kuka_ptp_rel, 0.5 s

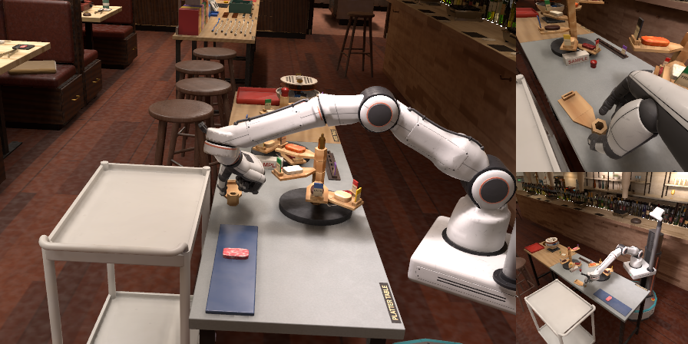R joints -26 54 58 -75 105 127, 763 136 56, 42 -19 -89, -41 -91 0, 27, tips 21 33 177, 21 101 178, 9 62 105, -14 57 94, -30 55 85. Torso joints 413. Base. Camera -89 1497 789, 45 -80 -39, -86 -51 5

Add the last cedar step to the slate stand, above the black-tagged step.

PTP_REL {A1 -0.01, A2 1.37, A3 0.39, A4 0.75, A5 -1.79, A6 2.03}
GRIP(15.7)
SET_thumb({thumb_x 0.0, thumb_y 7.1, thumb_z 0.0})
SET_index({index_x 0.4, index_y -10.5, index_z -0.8})
